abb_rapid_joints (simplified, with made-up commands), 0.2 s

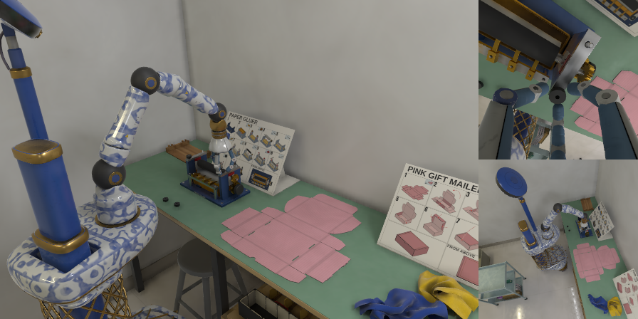R joints 18 27 -4 102 2 51 83, 488 -166 153, 0 0 -100, -27 -96 0, 32, tips 0 -24 146, 20 12 147, -21 12 147. Torso joints 517. Base. Camera -745 -1068 915, 75 50 -43, 53 -85 -6
MoveAbsJ [18.2,27.1,-3.7,102.1,2.2,50.8,82.7], v10, fine, tool0;
g_MoveTo 31.8;
Set_thumb [0.0,-24.2,146.2];
Set_index [19.9,12.0,146.6];
Set_middle [-21.0,12.2,146.6];
Set_torso [517.4];
Set_base [0.0,0.0,0.0];

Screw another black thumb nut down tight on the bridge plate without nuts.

MoveAbsJ [22.6,27.2,2.0,102.0,-1.3,51.1,57.6], v150, fine, tool0;
g_MoveTo 32.1;
Set_thumb [0.0,-23.7,146.2];
Set_index [20.2,12.4,146.6];
Set_middle [-21.1,12.4,146.7];
